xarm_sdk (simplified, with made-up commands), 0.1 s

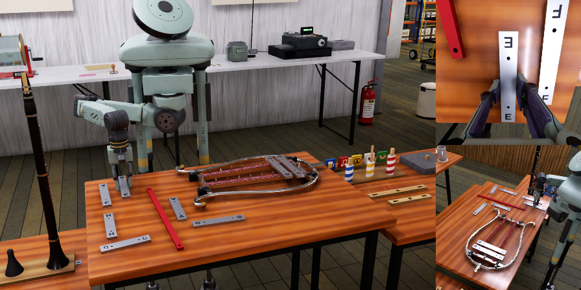R 472 -177 20, 0 0 -100, 22 -98 0, 29. Base. Camera 1964 75 719, -93 6 -35, 8 100 -2
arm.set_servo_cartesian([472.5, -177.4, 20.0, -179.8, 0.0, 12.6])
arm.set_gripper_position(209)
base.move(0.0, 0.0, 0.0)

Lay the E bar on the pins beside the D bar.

arm.set_servo_cartesian([473.8, -175.5, 47.0, -180.0, 0.0, 12.5])
arm.set_gripper_position(125)
base.move(-0.2, -0.1, 0.0)
